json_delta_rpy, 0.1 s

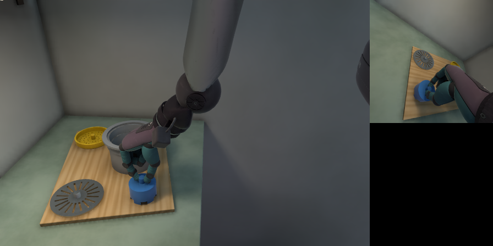R 531 106 885, 2 0 -100, 100 0 2, 2, tips 15 34 124, 16 57 125, 6 44 73, -10 41 64, -21 40 58. Base. Camera 308 493 1262, 27 -83 -49, -95 -31 0

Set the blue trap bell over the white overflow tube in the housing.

{"arm": {"position": {"x": 1.5, "y": -1.3, "z": 16.7}, "grip": 0.00, "middle": {"middle_x": 0.0, "middle_y": 0.2, "middle_z": -1.7}, "ring": {"ring_x": 0.0, "ring_y": 0.0, "ring_z": -1.7}}}
